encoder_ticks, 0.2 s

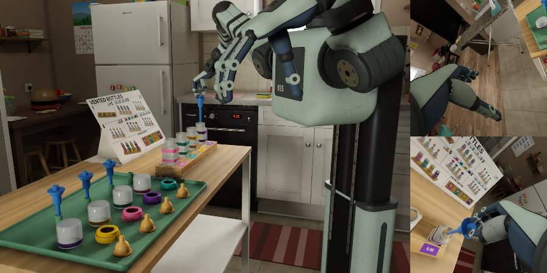R joints 154 50 -99 80 -53 -6 -8, 162 -750 256, -1 0 -100, 64 -77 -1, 9, tips 12 25 104, 20 48 105, 5 46 105, -8 37 47. L joints 153 -8 -77 119 -69 -18 -21, 386 408 395, 0 0 -100, -100 0 0, 81, tips 13 10 103, 18 -89 104, 3 -90 105, -11 -90 102. Torso joints 792. Base. Camera 571 820 442, -26 -94 -23, -96 27 -1
3798,2615,924,2955,1442,1975,1959,9,12,25,104,20,48,105,5,46,105,-8,37,47,3786,1962,1177,3399,1263,1846,1804,81,13,10,103,18,-89,104,3,-90,105,-11,-90,102,792,0,0,2048

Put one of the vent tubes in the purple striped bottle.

3776,2657,963,2951,1469,2008,1940,0,13,38,100,19,42,103,5,40,103,-8,37,47,3786,1961,1177,3400,1263,1846,1804,81,13,10,103,18,-89,104,3,-90,105,-11,-90,102,792,0,0,2048
